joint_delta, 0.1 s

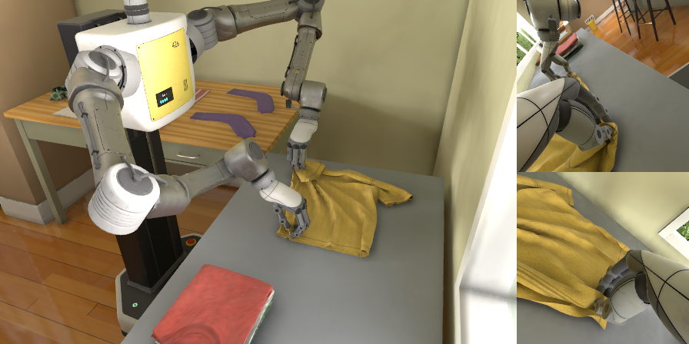R joints 56 52 -89 125 18 -75 97, 550 -131 17, 0 0 -100, 100 6 0, 6, tips 18 43 131, 24 64 134, 7 67 134, -11 66 131. L joints 85 65 -118 130 74 -14 -10, 461 154 36, 0 0 -100, 0 100 0, 0, tips 18 -44 132, 24 -61 134, 6 -61 134, -11 -58 132. Torso joints 698. Base. Camera 861 -892 700, -39 75 -53, 90 43 -5

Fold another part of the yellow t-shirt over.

R499500499502498497501495t499503499i500497499m500497500r500498500 L500500500500500500500499t500492497i499505498m500502499r500500500 B500500500
